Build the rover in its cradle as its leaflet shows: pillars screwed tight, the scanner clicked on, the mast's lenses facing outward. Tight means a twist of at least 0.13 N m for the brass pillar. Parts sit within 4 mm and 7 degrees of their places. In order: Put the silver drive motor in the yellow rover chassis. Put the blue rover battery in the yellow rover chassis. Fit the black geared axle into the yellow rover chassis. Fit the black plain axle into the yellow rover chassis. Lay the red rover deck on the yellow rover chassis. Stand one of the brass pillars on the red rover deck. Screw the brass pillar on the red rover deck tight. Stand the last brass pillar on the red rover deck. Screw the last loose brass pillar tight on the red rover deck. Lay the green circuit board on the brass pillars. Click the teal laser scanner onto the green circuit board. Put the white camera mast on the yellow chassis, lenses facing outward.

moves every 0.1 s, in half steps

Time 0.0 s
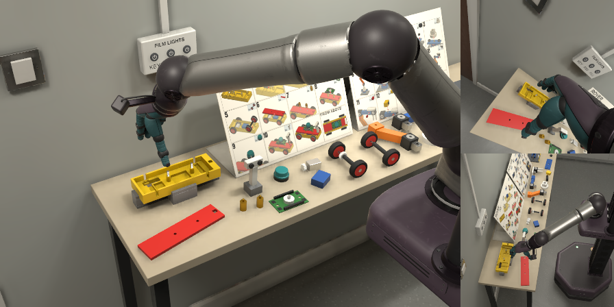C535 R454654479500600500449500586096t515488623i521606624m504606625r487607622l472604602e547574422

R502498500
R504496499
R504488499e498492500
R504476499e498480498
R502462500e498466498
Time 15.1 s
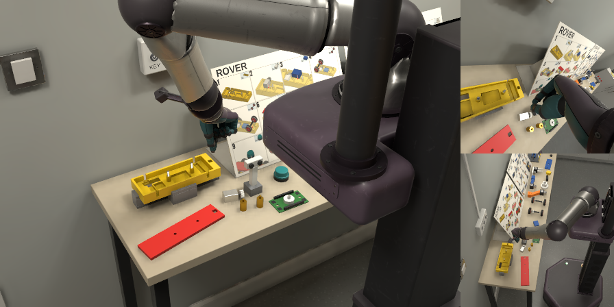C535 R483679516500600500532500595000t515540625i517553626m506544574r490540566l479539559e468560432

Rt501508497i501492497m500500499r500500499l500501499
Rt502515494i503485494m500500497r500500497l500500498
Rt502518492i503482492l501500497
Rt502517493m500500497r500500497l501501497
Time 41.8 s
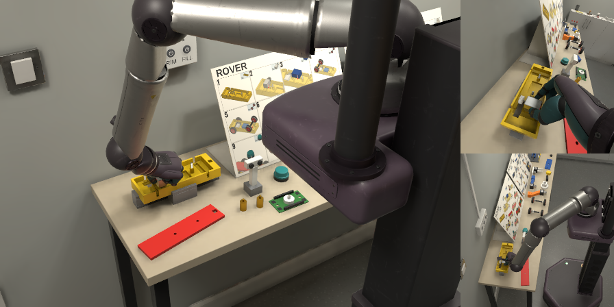C535 R450700512478590537586500552009t516530624i515563625m507545562r490543556l478542551e468574456

R508506499501496520500
R508508497501496526500e493500463
R506508497500496522500e495500462
R506508499e496510474
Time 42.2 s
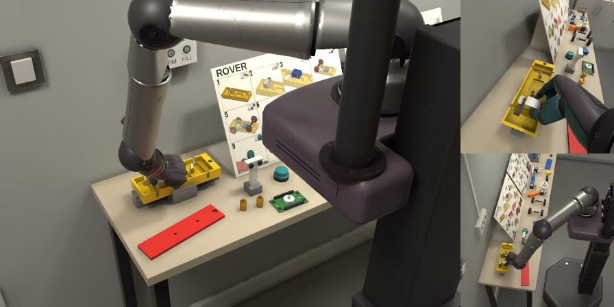C535 R450702511466587536584511553009t516530624i515563625m507545562r490543556l478542551e467574452

R506508499e498512486
R506504499501500504500e499506496
R508504499
R510500496
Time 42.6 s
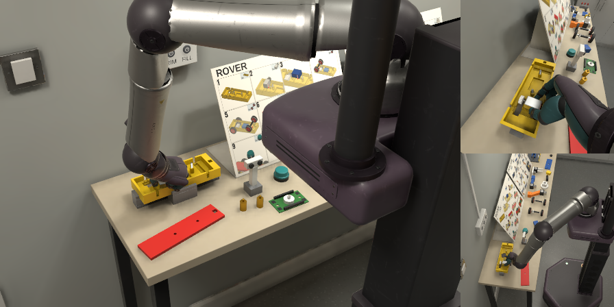C535 R451703511464586537584512554009t516530624i515563625m507545562r490543556l478542551e467575450

R508498497501500496500
R502498498500500486500
R500500498500500478500
R496500499499500472500
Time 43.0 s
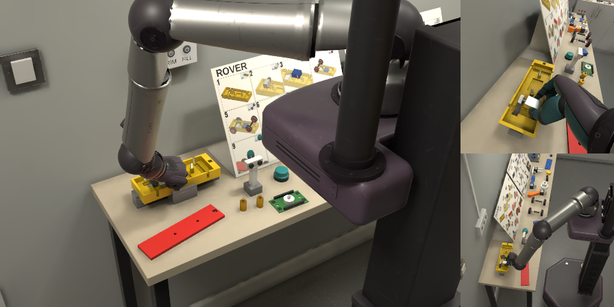C535 R451703511471588537584506554009t516530624i515563625m507545562r490543556l478542551e467575452

R498502498500500476500
R498502498
R500504500
R500506500
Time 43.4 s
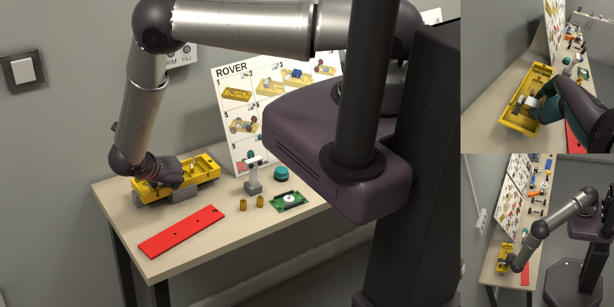C535 R450704511478591537584499554009t517530624i515563625m507545562r490543556l478542551e467577455

Rt499518494
R502504498
R502502498
hold
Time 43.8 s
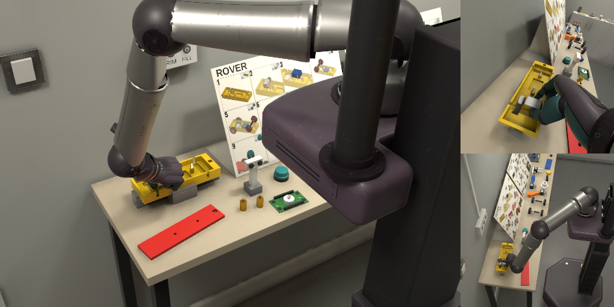C535 R450704511479591537584498554009t516530624i515563625m507545562r490543556l478542551e467578456

R504500497500500500500
hold
R504500497t500513496i502487496
Rt500505499i501496499
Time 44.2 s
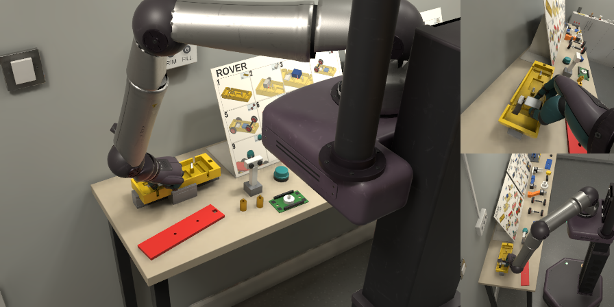C535 R450704511479591537584498554010t516529624i515563625m507545562r490543556l478542551e467579456

R502498498t500499500i500501500
Rt500497500i500503500
R502496500t500496500i500504500
R502494500t500497500i500503500
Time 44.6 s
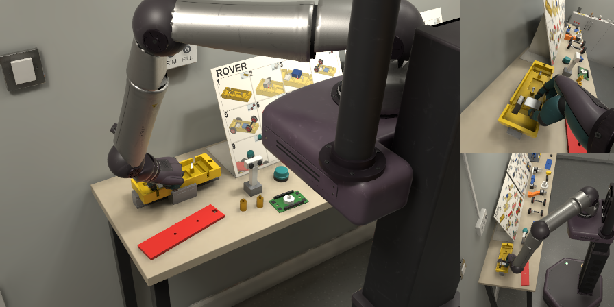C535 R450704511479591536584498554015t516526625i515567625m507545562r490543556l478542551e467579456

Rm500499502r500499501l500499501
Rt499499500m500499506r500499502
Ri500501500r500498506l500499504
Rm499500506r500499504l500499504
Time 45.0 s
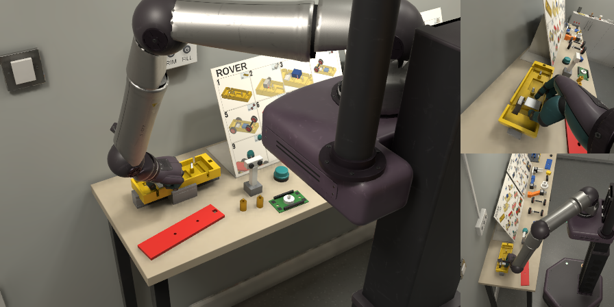C535 R450704511479591537584498554016t516525625i515569625m507544568r490541560l478540553e467578456

Rm499500503l501499506
Rr500498503
Rm500500502r500498503l501499504
R502488500m500500502r500499503l500500502
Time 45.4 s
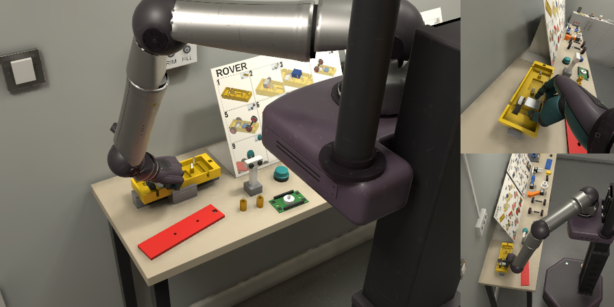C535 R450704511479591537584498554017t515525625i515569625m506544571r490539563l479539559e467578456

R502468500m500500502r500500502
R513442504491494493500m500500502
R532416511475482482500m500500502r500501502e516398544
R561412522458466467500m500500502e533376575
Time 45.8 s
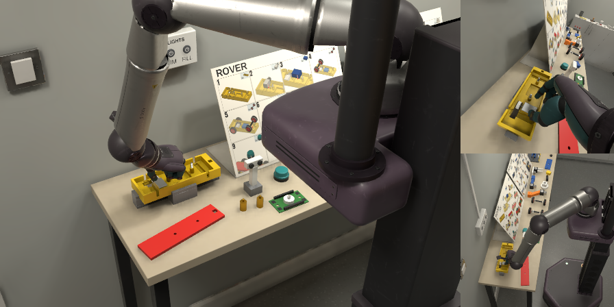C535 R452695512482594529581498558017t515525625i515569625m506544573r490540565l478539559e468570458

R593424531445448453500
R616446535441434441500
R628462537441426431500
R632472536457422439500
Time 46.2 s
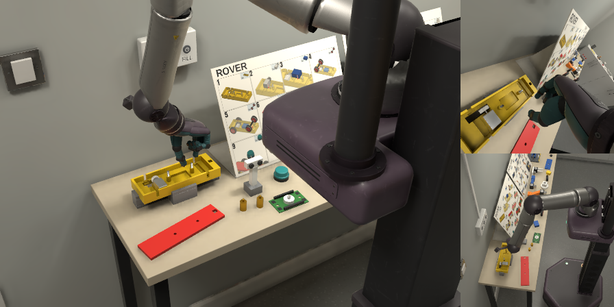C535 R471686516510599496555498583017t515525625i515569625m506543574r490540566l478539559e477553475

R636476533476420457500e521460517
R626480525490428479500e494468465
R602486515497444494500e477484439
R576490507498460502500e466506423
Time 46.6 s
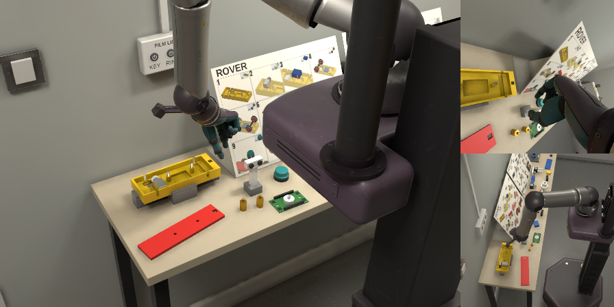C535 R489684520524597495523499597017t515525625i515569625m506543574r490540566l478539559e479548474

R560494508501470506500e464520423
R558494508501474506500e472520444
R558494508501476504500
R569498510499472506500
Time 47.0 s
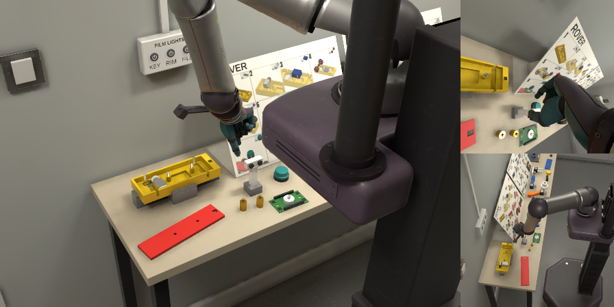C535 R499683521522597499505500600017t515525625i515569625m506543574r490540566l478539559e474550465

R579502513499464508500
R586506514498458513500
R592508514496450515500
R606510514495444517500
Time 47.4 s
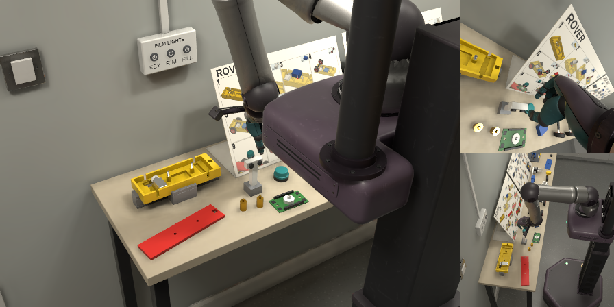C535 R512684524519598503486500599017t515525625i515569625m506543574r490540566l478539559e487548488

R623512517495438519500
R635516519494432521500
R642518520491430520500
R648520521489428518500
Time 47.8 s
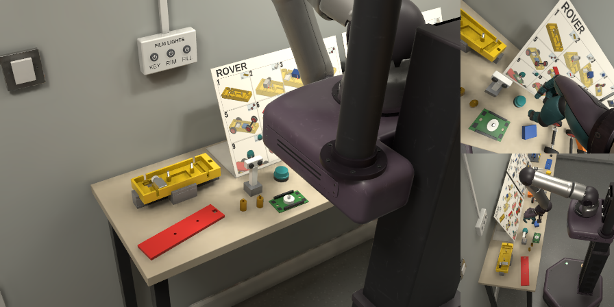C535 R534686528506600504448500585017t515525625i515569625m506543574r490540566l478539559e512554513

R644528520489432516500
R629542516492440510500
R599556511495454505500e586584538
R560560504498470502500
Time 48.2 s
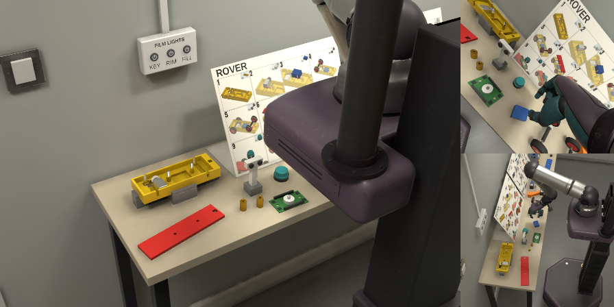C535 R551692530500600500426500567017t515525625i515569625m506543574r490540566l478539559e534564523

R527552501
R508532499
hold
hold
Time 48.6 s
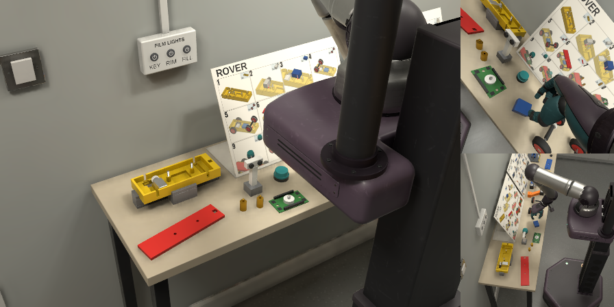C535 R555699530500600500421500562017t515525625i515569625m506543574r490540566l478539559e537571525

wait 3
R500500498
hold
hold
R497510496500494498500t500491500i500509500
R497520494500490498500t500488500i500512500
R497530492500488500500
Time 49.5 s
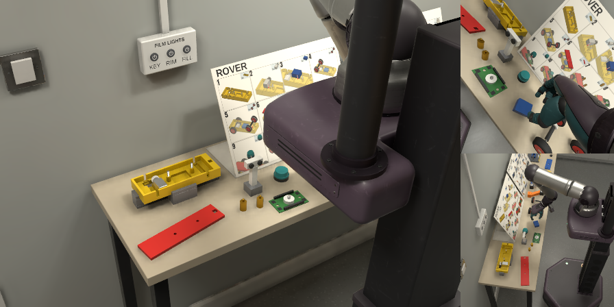C535 R554700530500600500420500560027t515518625i515576626m506544574r490540566l478539559e537573525

R497534494500490500500
R499534496500492500500
R499536496
R500534498
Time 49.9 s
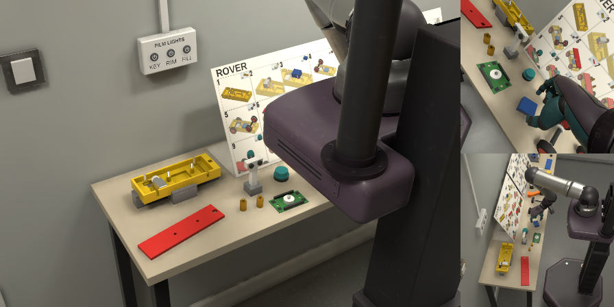C535 R554706530500600500417500556034t515513625i515581625m506544574r490540566l478539559e537578525

R500536498
R500532498
R502530498
hold
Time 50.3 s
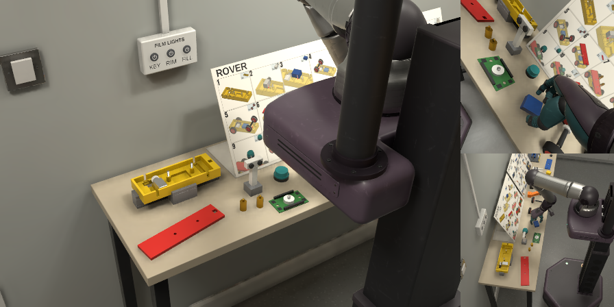C535 R554711529500600500417501556034t515513625i515581625m506544574r490540566l478539559e538583525

hold
R500502498
R500500498
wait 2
Rt500507500i500495500
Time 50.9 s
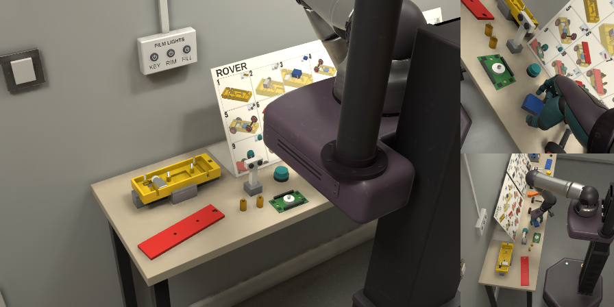C535 R554713529500600500417500556034t515513625i515581625m506544574r490540566l478539559e539584525

hold
Ri500495500
Rt500504500i500495500
Rt500504500i500495500
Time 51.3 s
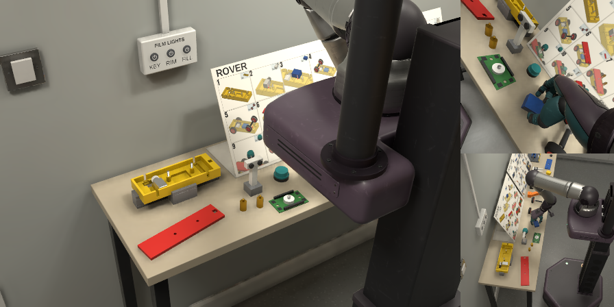C535 R554713529500600500417500556025t515520625i515575626m506544574r490540566l478539559e539584525

Ri500495500
Rt500504500i500495500
Rt499505500i499495500
Rt500502499i500497499
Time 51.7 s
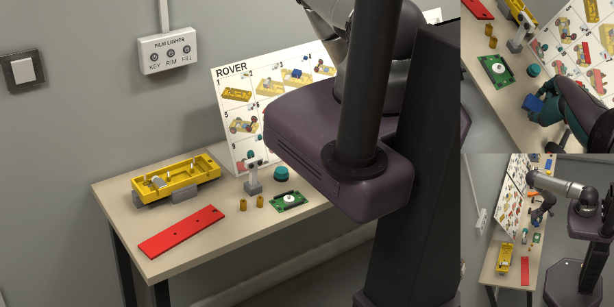C535 R554713529500600500417500556019t515523625i515571626m506544574r490540566l478539559e539584525

Rt500507498i501492498m500500499r500500499l501500499
Rt501513497i502487497m500500497r500500497l501500497
Rt501515497i501486497
Rt501515497i501486497m500500497r500500497
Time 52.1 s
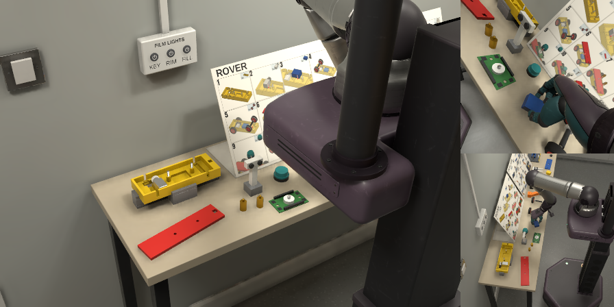C535 R554713529500600500417500556018t515524624i515570625m506544571r490540564l479540557e539584525

Rm500500497r500500497l500500498
Rm500500497l500500498
Rm500500497r500500497l500500498
Rm500500497r500500497l500501498
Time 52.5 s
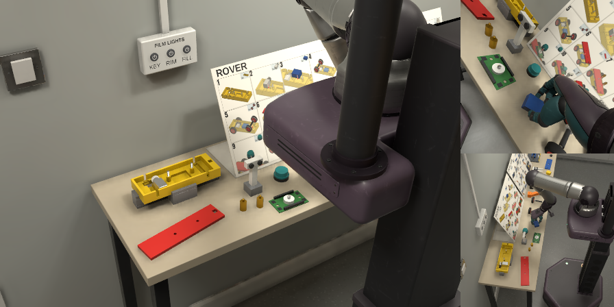C535 R554713529500600500417500556018t515524624i515570625m506544567r491540560l479540554e539584525

hold
R502496498m500500497r500501497l500501498
R502480498
R502456500
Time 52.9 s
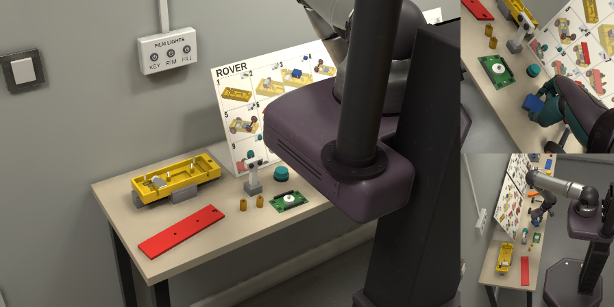C535 R554711529500600500417500556018t515524624i515570625m506544564r491541557l478541552e539583525

R500422500m500501498r499501499l500501499
R496392499e475404494
R479372496500502500500e461382485
R456370493500506500500r500502499l500500499e447372473
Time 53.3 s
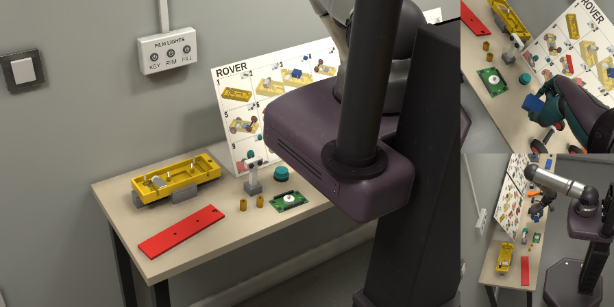C535 R553695529500600500417500556018t515524624i515570625m506545563r490542556l478542551e535570524

R419394490500510500500e426386460
R386426487500514500500
R359458486498518500500
R349480486500520500500
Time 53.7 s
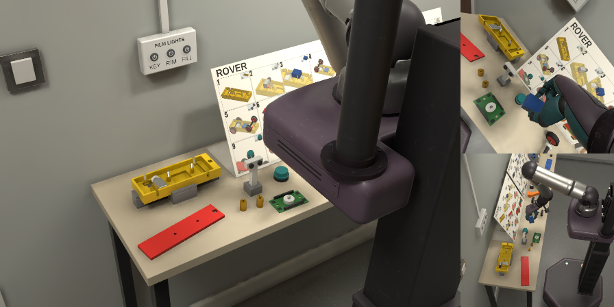C535 R535683528501600500422500563018t515524624i515570625m506545563r490543556l478542551e523554518

R347490484500520500500
R347496484500520502500
R345496482500520502500e406474429
R345498484500520500500e407478423
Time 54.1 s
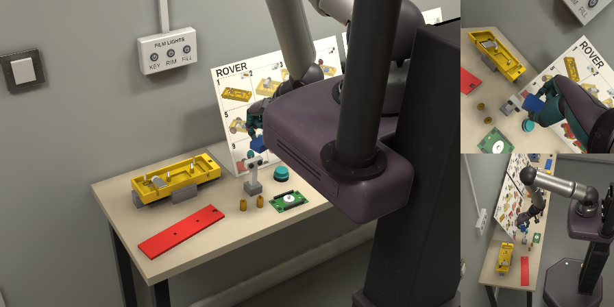C535 R513682527500600500429500570018t515524624i515570625m506545563r490543556l478542551e508548508

R345496484500520500500e408480415
R345496484500520500500e414484412
R345496484500520500500e417490407
R347500484500520500500e418500403
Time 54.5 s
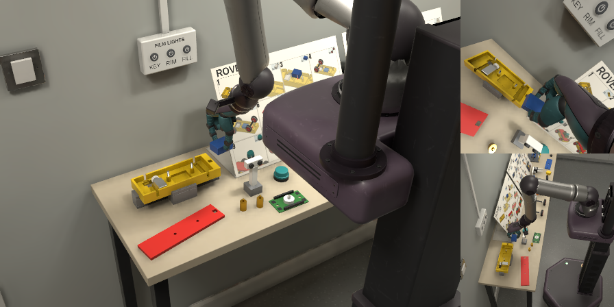C535 R484682525501600500438501579018t515524624i515570625m506545563r490543556l478542551e494545495

R349514484500520500500
R359532484500518502500
R394560488500514502500
R436582493
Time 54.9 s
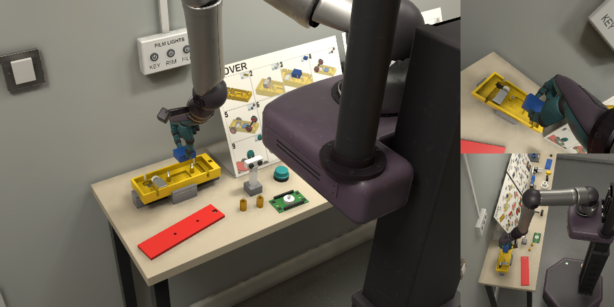C535 R463688523500600499446501584018t515524624i515570625m506545563r490543556l478542551e481550481

R473582497
R491568497502502500500
R500540498
hold
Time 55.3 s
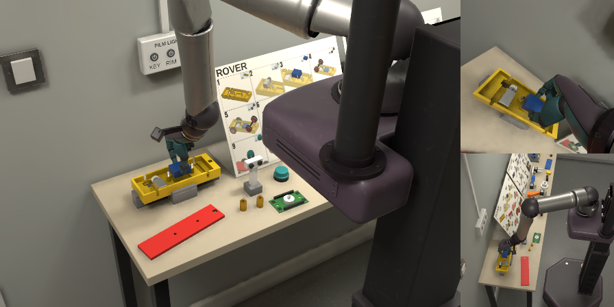C535 R461699523501600500447500585018t515524624i515570625m506545563r490543556l478542551e477562479

hold
Rt500514496i503485496
hold
R502498500
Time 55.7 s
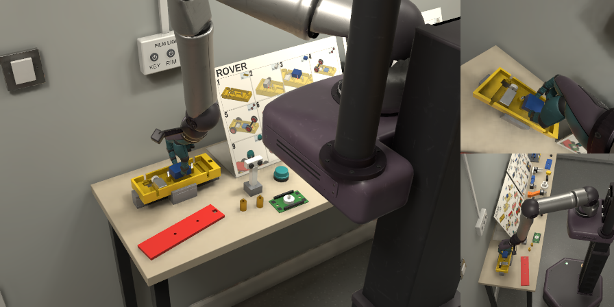C535 R461699523501600500447500585018t515524624i516569625m506545563r490543556l478542551e477563479

hold
hold
R504498501
hold
hold
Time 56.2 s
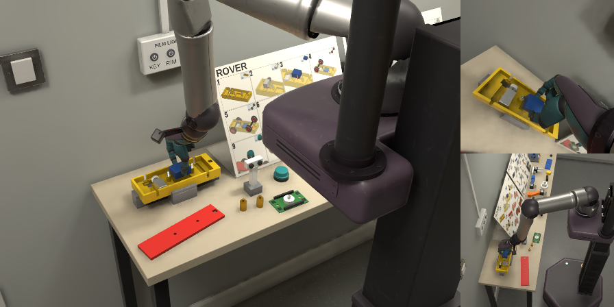C535 R461699523501600500447500585018t514524624i516569625m506545563r490543556l478542551e477563479

hold
hold
R502500498502502502500
R502502498508504501500t502515497i501486497
R501504496514504500500
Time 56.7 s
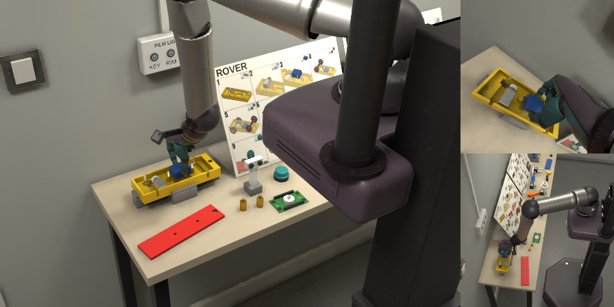C535 R461700523500600502448498585018t514524624i516570625m506545563r490543556l478542551e476563478

R503506495518506499500
R504506497516504499500
R504508497512504500500
R502508500
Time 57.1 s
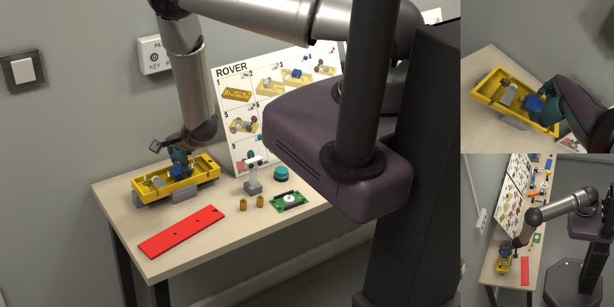C535 R461701523501599510450492586018t515524624i515570626m506545563r490543556l478542551e472568469

R501506496
R501502494
R501500492
R501500494496500501500
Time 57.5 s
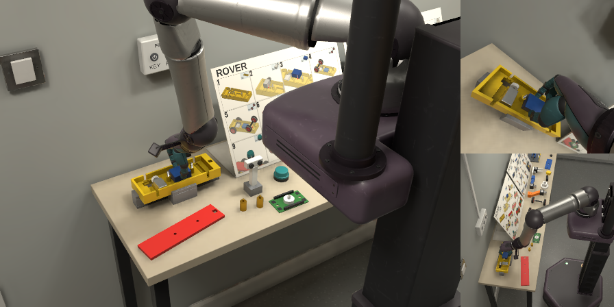C535 R461702522501599511450491586018t515524624i515570626m506545563r490543556l478542551e471570467

R502500500490500502500
R502502502484500501500
R503502504480500501500t503513497i502485496
R503502506482500501500
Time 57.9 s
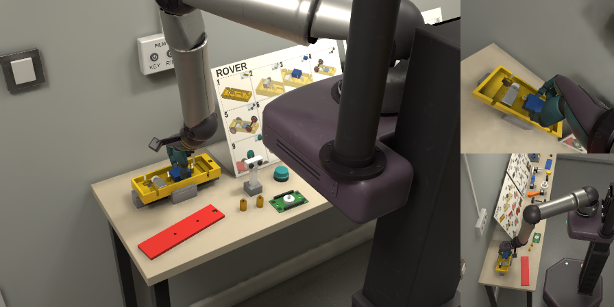C535 R460702522500600503450498587018t514525624i515570626m506545563r490543556l478542551e473567473

R503502504
R505504503
R502504502
hold
